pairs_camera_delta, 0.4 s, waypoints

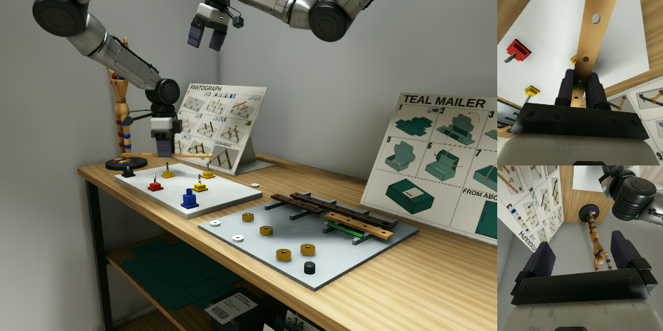R -129 -359 1139, -34 86 37, -50 16 -85, 94. L -239 -40 1124, 1 97 25, 8 -25 96, 23. Camera 336, -1 -97 -25

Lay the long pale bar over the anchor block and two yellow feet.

R: position x=+0 y=+0 z=+0 | L: position x=-1 y=+3 z=+1 rotation rx=+0.1 ry=+0.0 rz=+0.1 grip=-23
